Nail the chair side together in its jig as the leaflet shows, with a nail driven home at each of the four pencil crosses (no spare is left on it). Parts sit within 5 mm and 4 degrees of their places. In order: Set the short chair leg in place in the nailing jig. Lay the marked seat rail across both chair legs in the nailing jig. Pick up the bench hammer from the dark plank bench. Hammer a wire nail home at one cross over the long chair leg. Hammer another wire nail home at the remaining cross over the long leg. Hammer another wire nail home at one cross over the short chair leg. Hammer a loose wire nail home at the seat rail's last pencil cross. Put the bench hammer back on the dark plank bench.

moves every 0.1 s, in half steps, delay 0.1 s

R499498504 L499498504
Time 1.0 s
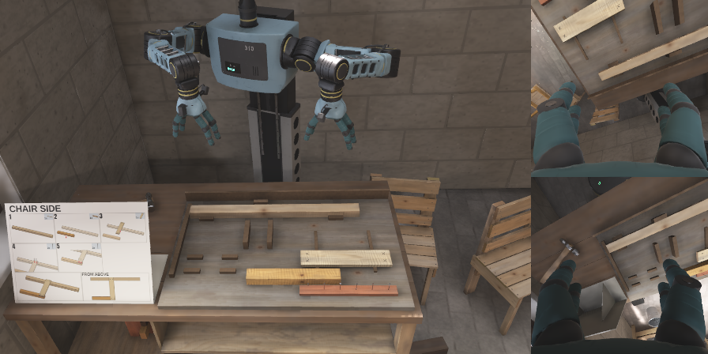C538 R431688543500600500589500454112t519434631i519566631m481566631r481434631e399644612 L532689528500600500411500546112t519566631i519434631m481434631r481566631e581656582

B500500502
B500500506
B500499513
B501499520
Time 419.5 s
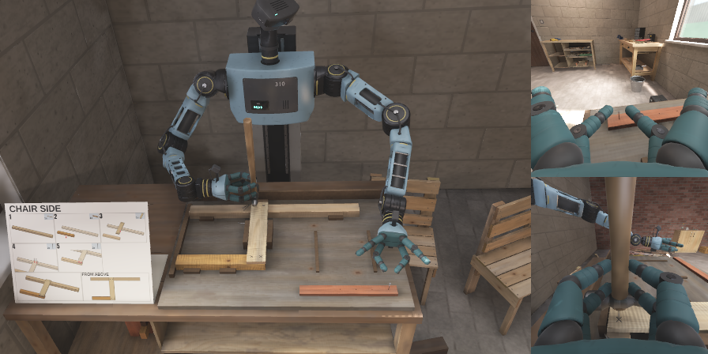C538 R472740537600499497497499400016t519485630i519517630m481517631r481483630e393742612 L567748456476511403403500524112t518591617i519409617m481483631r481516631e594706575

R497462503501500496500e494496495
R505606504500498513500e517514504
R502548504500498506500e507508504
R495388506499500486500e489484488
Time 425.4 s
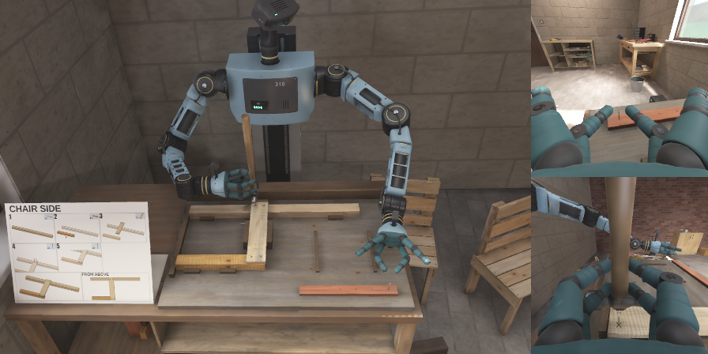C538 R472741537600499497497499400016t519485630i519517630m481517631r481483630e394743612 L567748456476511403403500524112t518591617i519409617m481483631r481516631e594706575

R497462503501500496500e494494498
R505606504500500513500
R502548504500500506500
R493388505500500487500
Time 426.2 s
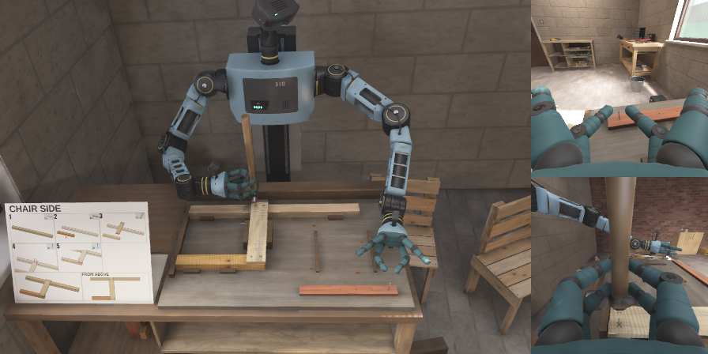C538 R472739537600499497497500400016t519485630i519517630m481517631r481483630e394743612 L567749456476511403403500524112t518591617i519409617m481483631r481516631e594706575

R497460503501500496500e494494498
R505606504501498514500e516514503
R503548505500498506500e507508504
R495388506499500486500e488486490
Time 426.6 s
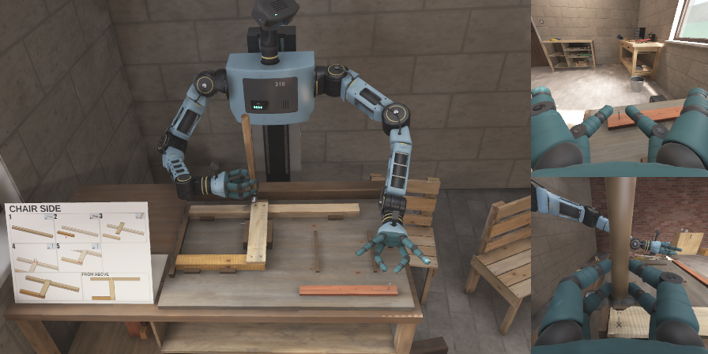C538 R471739536600499497497500400016t519485630i519517630m481517631r481483630e394743612 L567749456476511403403500524112t518591617i519409617m481483631r481516631e594706575

R497460503501500496500e494494498
R505608504500500513500e517514504
R502548504500500506500e507508504
R493388505499500486500e488486490
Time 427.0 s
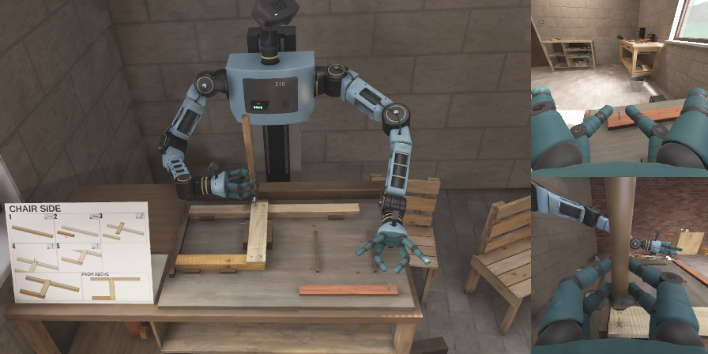C538 R471739537600499497497499400016t519485630i519517630m481517631r481483630e394743612 L567749456476511403403500524112t518591617i519409617m481483631r481516631e594706575

R497460503501500496500e494496498
R505606504500500513500e517514504
R503548505502498504500e509508502
R495388506499498486500e488484490
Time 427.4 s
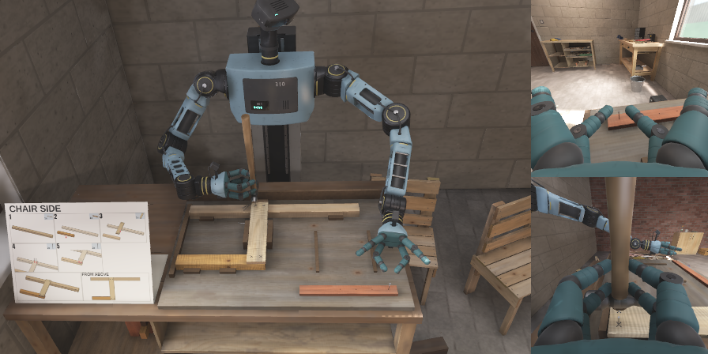C538 R472742536600499497497499400016t519485630i519517630m481517631r481483630e394743612 L567748456476511403403500524112t518591617i519409617m481483631r481516631e594706575

R497460503501500496500e494494498
R505606504500500513500e517514504
R502548504500500506500e507508504
R495388506499500486500e488486490
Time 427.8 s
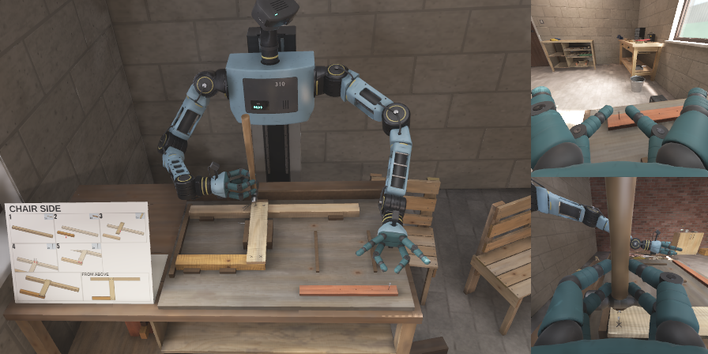C538 R472739536600499497497499400016t519485630i519517630m481517631r481483630e394743612 L567749456476511403403500524112t518591617i519409617m481483631r481516631e594706575

R497460503501500496500e494496498
R505606504500500513500e517514504
R502548504500498506500e509508502
R493388505500498487500e488484490
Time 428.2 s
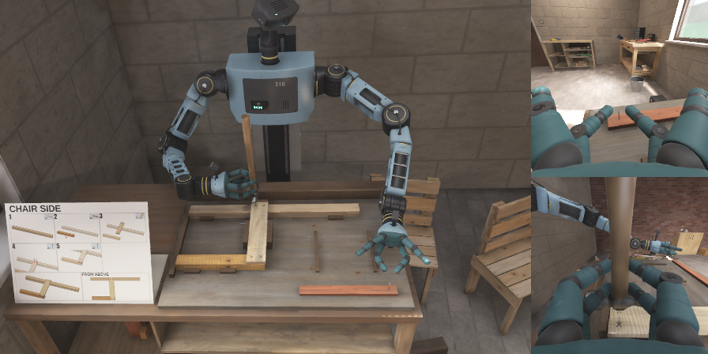C538 R472742536600499497497499400016t519485630i519517630m481517631r481483630e395743612 L567748456476511403403500524112t518591617i519409617m481483631r481516631e594706575

R497460503501500496500e494494498
R505606504500500513500e516514506
R503548505500500503500e507508504
R493388505499500486500
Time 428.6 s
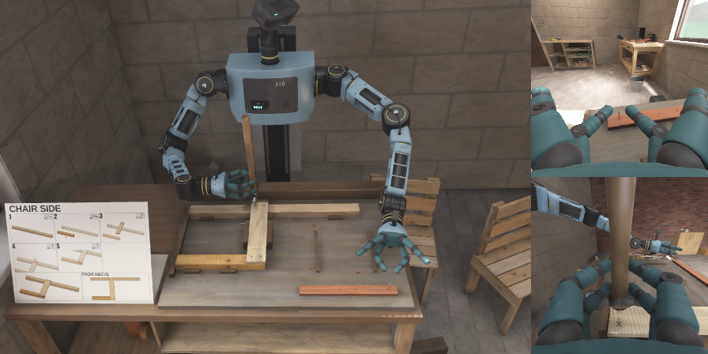C538 R472740536600499497497499400016t519485630i519517630m481517631r481483630e394743612 L567749456476511403403500524112t518591617i519409617m481483631r481516631e594706575

R497460503501500496500
R505606504501500514500
R503548505502500504500e507508504
R495388506499498486500e486484488
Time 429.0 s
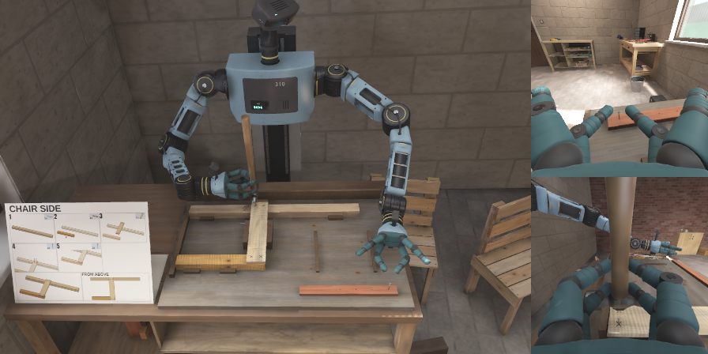C538 R472742536600499497497499400016t519485630i519517630m481517631r481483630e395744612 L567748456476511403403500524112t518591617i519409617m481483631r481516631e594706575

R497460503501498496500e493494496
R505606504500500513500e516512503
R502548504500500506500
R493388505499500486500
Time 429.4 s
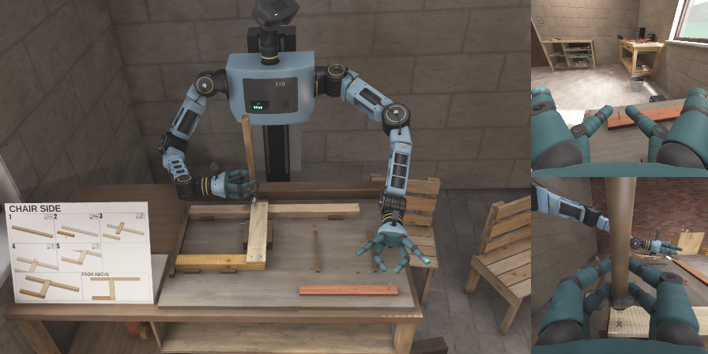C538 R472740536600499497497500400016t519485630i519517630m481517631r481483630e394743612 L567749456476511403403500524112t518591617i519409617m481483631r481516631e594706575

R497460503501500496500
R505606504500500513500e516514503
R502548504500500506500e503504503
R493376505499500486500e483480486
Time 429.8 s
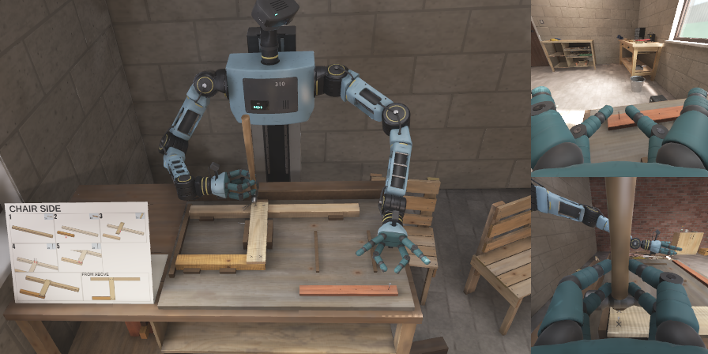C538 R472742537600499497497499400016t519485630i519517630m481517631r481483630e395744612 L567749456476511403403500524112t518591617i519409617m481483631r481516631e594706575

R495386506501498490500
R502500507499498504500
R505584507501500511500
R502582504500500506500
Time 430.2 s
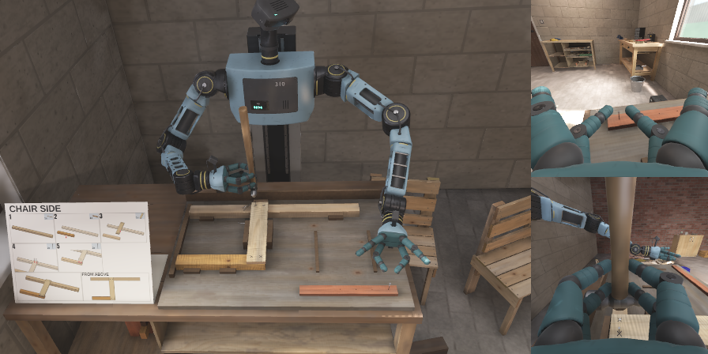C538 R471730537600497497497499400016t519485630i519517630m481517631r481483630e392742611 L567749456476511403403500524112t518591617i519409617m481483631r481516631e594706575

R500548503
R500528503
R500512503
hold
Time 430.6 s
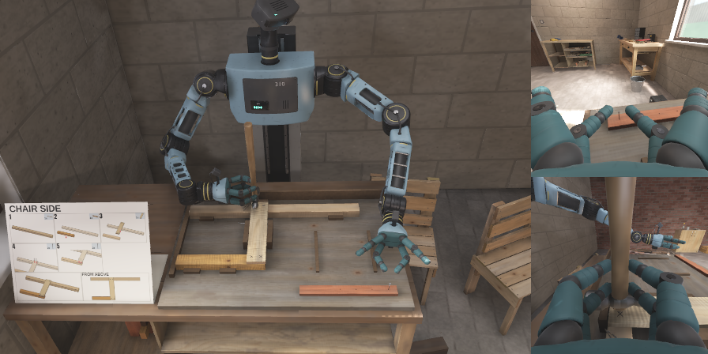C538 R472742537600499497497499400016t519485630i519517630m481517631r481483630e395744612 L567748456476511403403500524112t518591617i519409617m481483631r481516631e594706575

hold
hold
R494414500499500492500
R492362501500500484500e479478485
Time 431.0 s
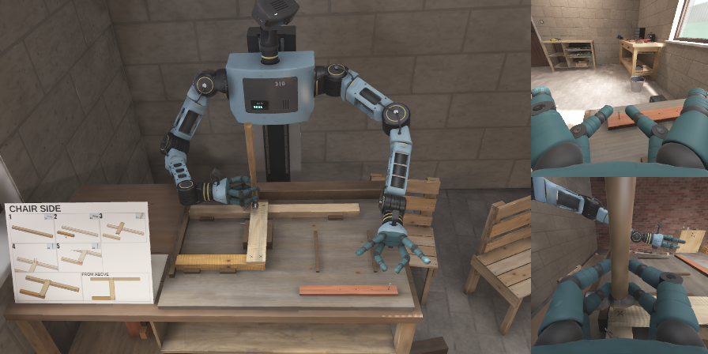C538 R472742537600499497497499400016t519485630i519517630m481517631r481483630e395744612 L567748456476511403403500524112t518591617i519409617m481483631r481516631e594706575

R499482502498500499500
R507642504501500517500
R503560503500500506500
R493392505500500487500e488486490
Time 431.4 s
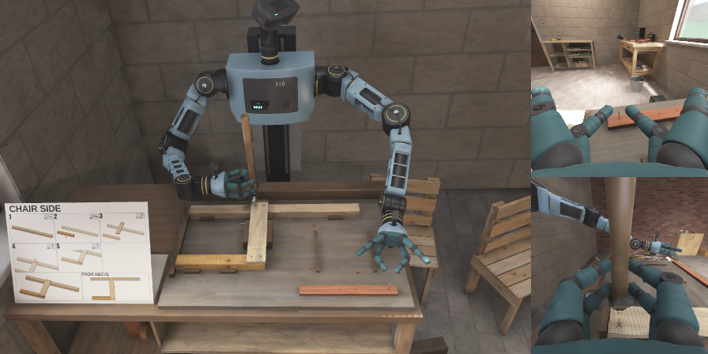C538 R471740537600499497497499400016t519485630i519517630m481517631r481483630e394743612 L567748456476511403403500524112t518591617i519409617m481483631r481516631e594706575

R497462503501500496500e491494498
R506608505500500513500e513512503
R502548504500500506500e506506502
R493388505500500487500e488484490
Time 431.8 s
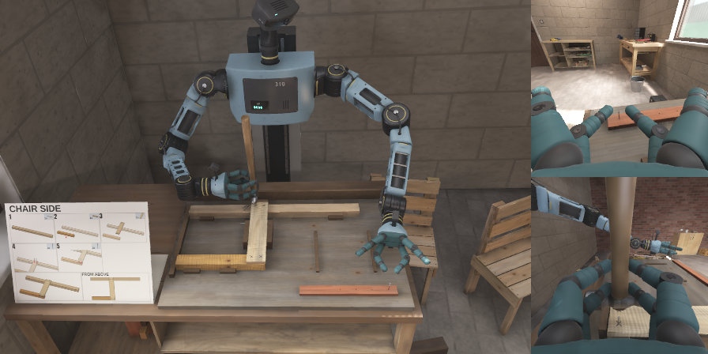C538 R472740536600499497497499400016t519485630i519517630m481517631r481483630e394743612 L567749456476511403403500524112t518591617i519409617m481483631r481516631e594706575

R497462503501500496500e495494496
R505606504500498513500e517514504
R503548505499498504500e509508502
R495388506499500486500e488486490
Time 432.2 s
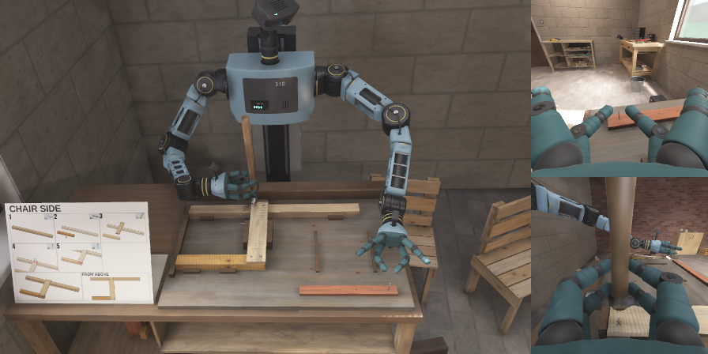C538 R471740536600499497497499400016t519485630i519517630m481517631r481483630e394743612 L567749456476511403403500524112t518591617i519409617m481483631r481516631e594706575

R497462503501500496500e494496498
R505606504501500514500e516514503
R502546504500500506500e507508504
R493388505500500487500e488484490
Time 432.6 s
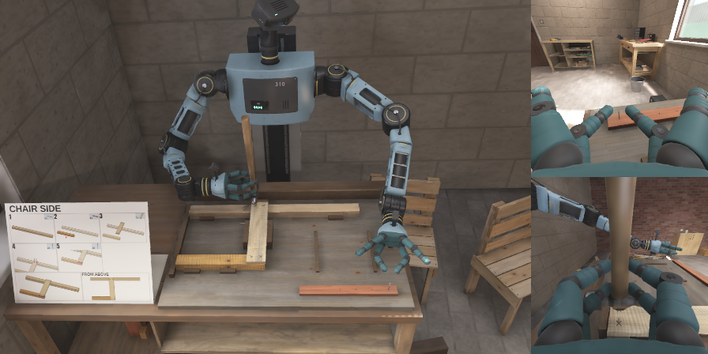C538 R471740536600499497497499400016t519485630i519517630m481517631r481483630e394744612 L567749456476511403403500524112t518591617i519409617m481483631r481516631e594706575

R497462503501500496500e494494498
R505606504500498513500e516512503
R503548505499500504500e509508502
R495388506499500486500e488486490
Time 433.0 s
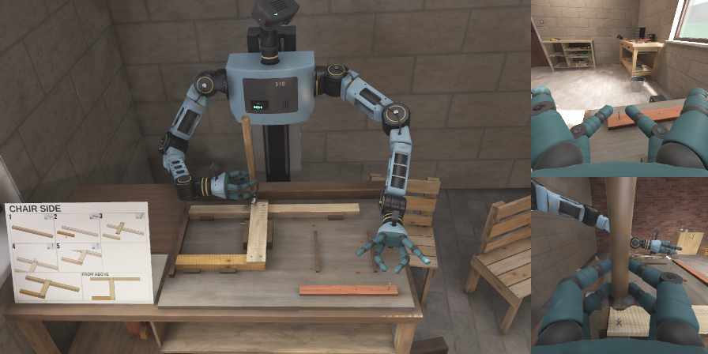C538 R472743536600499497497499400016t519485630i519517630m481517631r481483630e395744612 L567749456476511403403500524112t518591617i519409617m481483631r481516631e594706575

R497462503501500496500
R505606504501498514500
R502546504500500506500
R493388505500500487500e486484488
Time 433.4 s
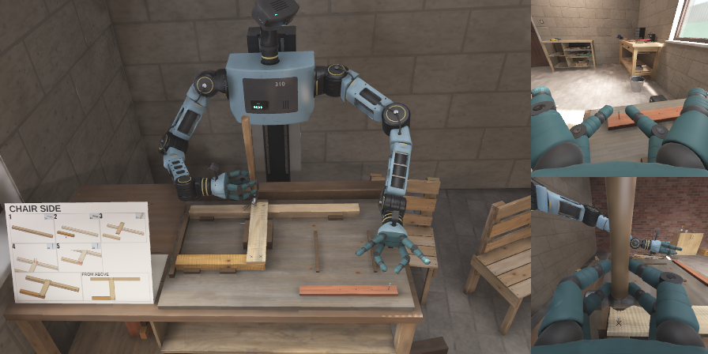C538 R471740537600499497497499400016t519485630i519517630m481517631r481483630e395744612 L567749456476511403403500524112t518591617i519409617m481483631r481516631e594706575

R497462503501500496500e490494497
R505606504500498513500e514512502
R502548504499500504500e507508504
R495388506499500486500e488484490
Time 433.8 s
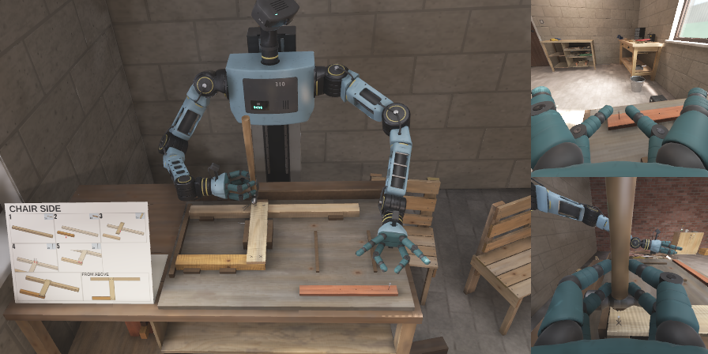C538 R471741536600499497497499400016t519485630i519517630m481517631r481483630e394744612 L567749456476511403403500524112t518591617i519409617m481483631r481516631e594706575

R499462504501500496500
R505606504501498514500
R502548504500500506500
R493388505499500486500e486486488
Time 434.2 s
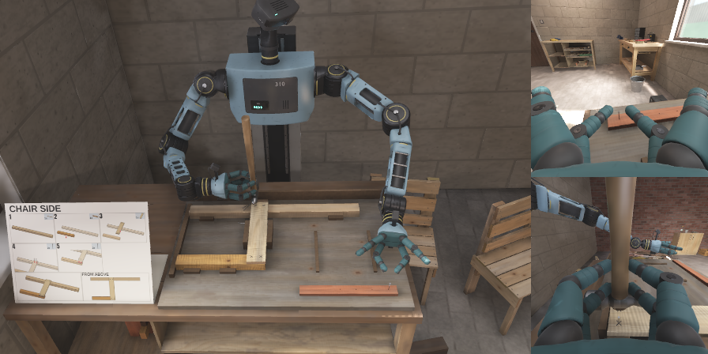C538 R471741537600499497497499400016t519485630i519517630m481517631r481483630e395744612 L567749456476511403403500524112t518591617i519409617m481483631r481516631e594706575

R497462503501500496500e491494498
R505606504500500513500e514512502
R502546504500500506500e507506504
R495388506500500487500e488486490
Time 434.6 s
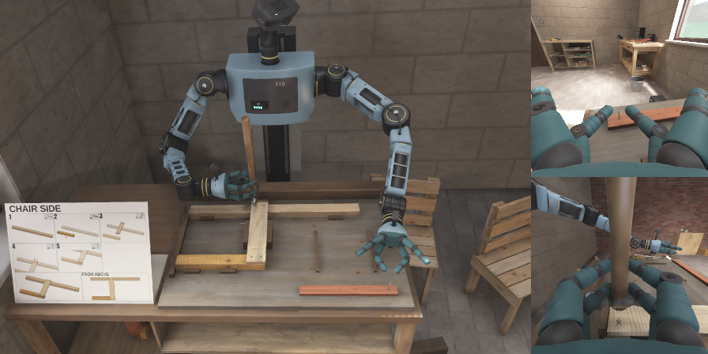C538 R472743536600499497497499400016t519485630i519517630m481517631r481483630e395744612 L567748456476511403403500524112t518591617i519409617m481483631r481516631e594706575

R499462504501500496500e495494496
R505606504501498511500e517512502
R502548504499498504500e509506502
R493388505499500486500e488486490
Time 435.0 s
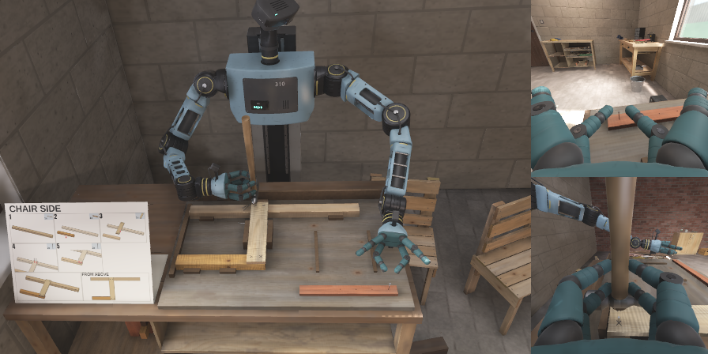C538 R471741537600499497497499400016t519485630i519517630m481517631r481483630e395744612 L567749456476511403403500524112t518591617i519409617m481483631r481516631e594706575

R497462503500500497500e494496498
R505606504501500514500e516514503
R502548504500500506500e509508502
R495388506500500487500e488486490
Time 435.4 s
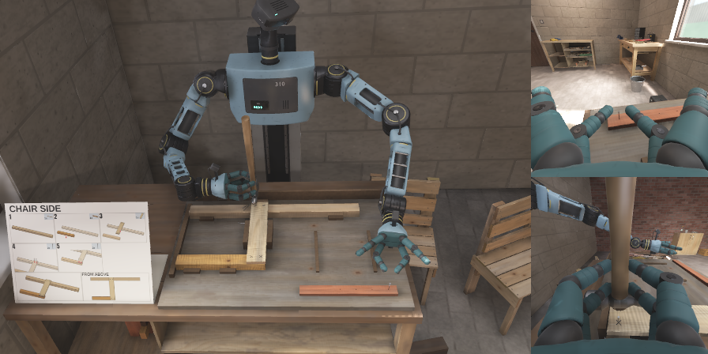C538 R471741537600499497497499400016t519485630i519517630m481517631r481483630e395744612 L567749456476511403403500524112t518591617i519409617m481483631r481516631e594706575

R497462503501500496500e494496498
R505606504501498511500e517512502
R502546504499500504500e509506502
R495388506499500486500e488486490
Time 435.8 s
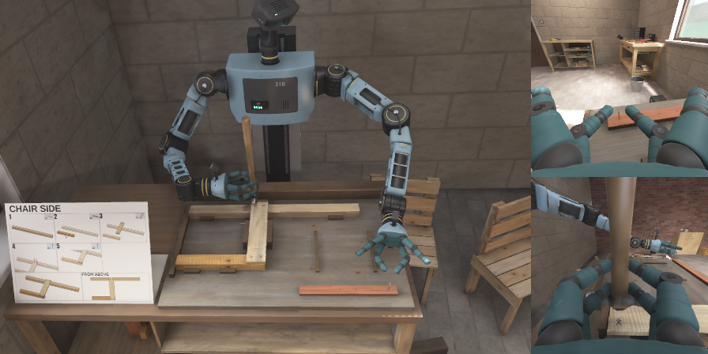C538 R471741536600499497497499400016t519485630i519517630m481517631r481483630e395744612 L567749456476511403403500524112t518591617i519409617m481483631r481516631e594706575

R497462503500500497500e494496498
R505606504501498514500e517514502
R502546504500500506500e509506502
R493376505500500484500e486484488
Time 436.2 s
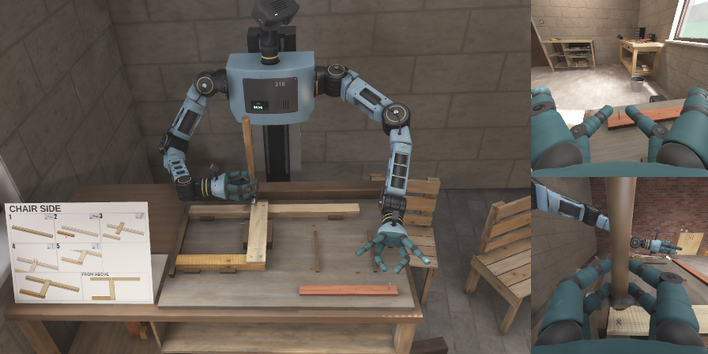C538 R471741537600499497497499400016t519485630i519517630m481517631r481483630e395744612 L567749456476511403403500524112t518591617i519409617m481483631r481516631e594706575

R496388505501500490500
R503502505499498504500
R505584507501500511500
R502582504
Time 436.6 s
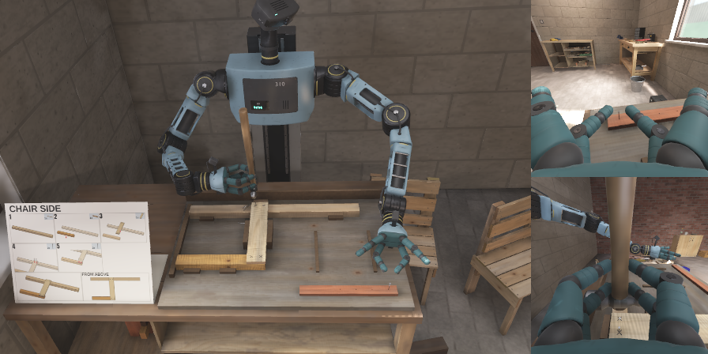C538 R471734537600498497497499400016t519485630i519517630m481517631r481483630e394743612 L567749456476511403403500524112t518591617i519409617m481483631r481516631e594706575

R500550503500500503500
R500526503
R500510503
hold
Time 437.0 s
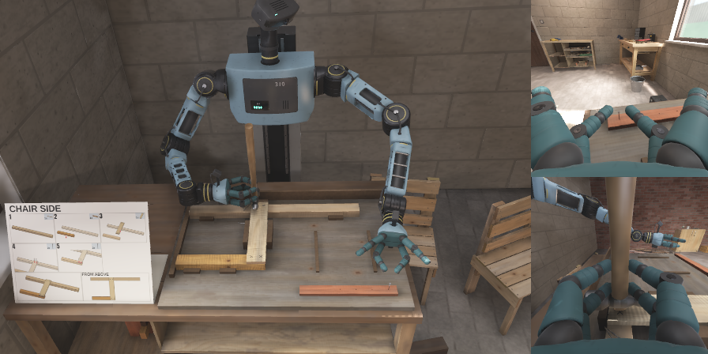C538 R472743537600499497497499400016t519485630i519517630m481517631r481483630e395744612 L567748456476511403403500524112t518591617i519409617m481483631r481516631e594706575

hold
hold
R494414500501500490500
R492362501500500484500e480480486
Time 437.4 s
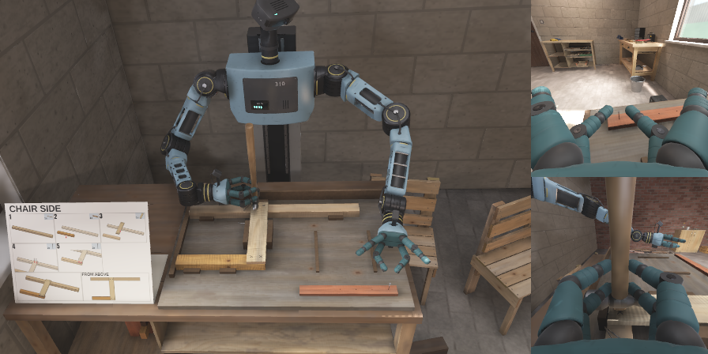C538 R472743537600500497497499400016t519485630i519517630m481517631r481483630e395744612 L567748456476511403403500524112t518591617i519409617m481483631r481516631e594706575

R499482502498500499500e495494496
R506640505500500516500e519516506
R502560504500500506500e510508503
R495392503500500487500e488486490
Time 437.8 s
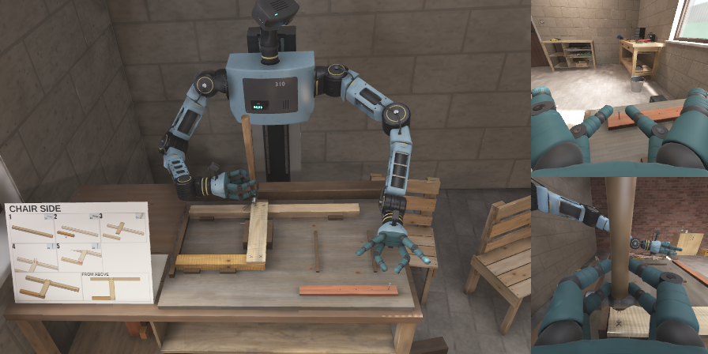C538 R471740537600499497497499400016t519485630i519517630m481517631r481483630e395744612 L567748456476511403403500524112t518591617i519409617m481483631r481516631e594706575

R499462502500500497500e494494498
R506608505500500513500e517514502
R502548507500500506500e507508504
R493388505500500487500e488486490
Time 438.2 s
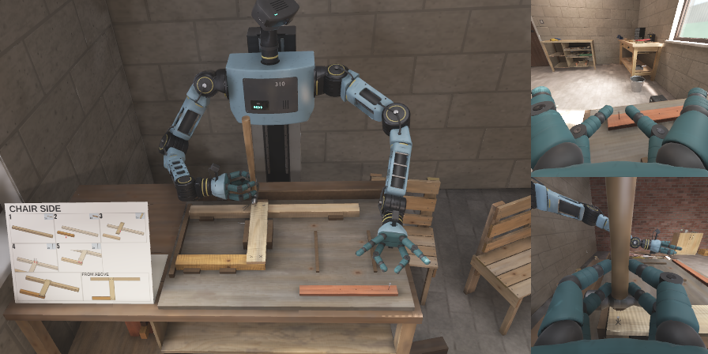C538 R472743537600499497497499400016t519485630i519517630m481517631r481483630e395744612 L567748456476511403403500524112t518591617i519409617m481483631r481516631e594706575

R497462503501500496500e495496496
R505606504501498511500e517514502
R502548504502498504500e509508502
R493386505500500487500e488486490
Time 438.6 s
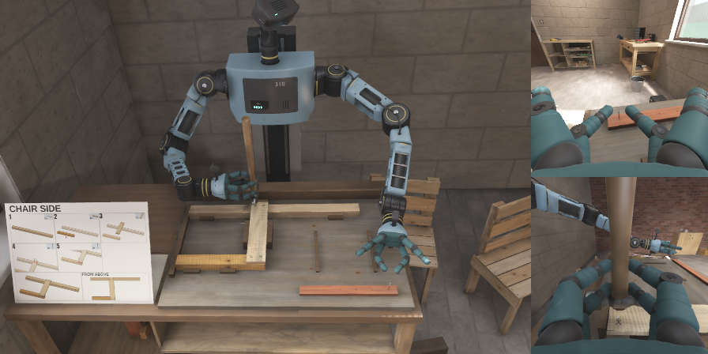C538 R471741537600499497497499400016t519485630i519517630m481517631r481483630e395744612 L567749456476511403403500524112t518591617i519409617m481483631r481516631e594706575

R497462503500500497500e494494498
R506606505500500513500e516512503
R503548505499500504500e507506504
R493388505499500486500e488486490
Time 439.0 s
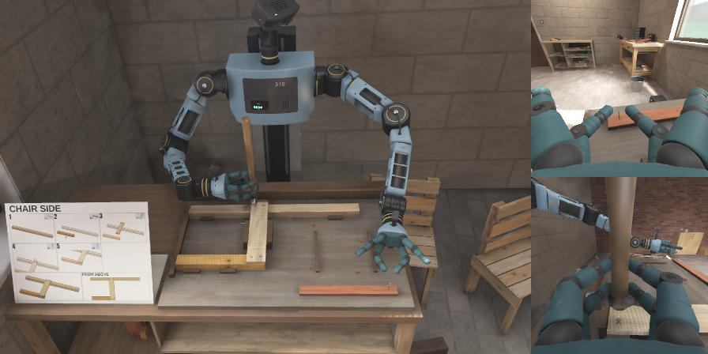C538 R472743537600499497497499400016t519485630i519517630m481517631r481483630e395744612 L567748456476511403403500524112t518591617i519409617m481483631r481516631e594706575

R497462503500500497500e495496496
R505606504501498514500e517514502
R502546504500500506500e509508502
R493386505499500486500e488486490
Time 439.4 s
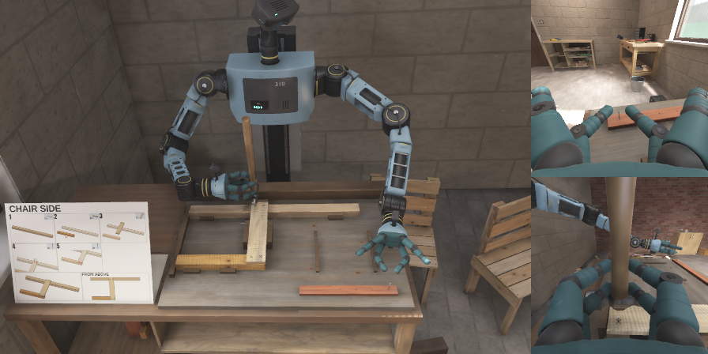C538 R472743537600499497497499400016t519485630i519517630m481517631r481483630e395744612 L567749456476511403403500524112t518591617i519409617m481483631r481516631e594706575

R497462503501500496500e494494498
R506608502501498511500e517512502
R503548505502500504500
R495388506499500486500
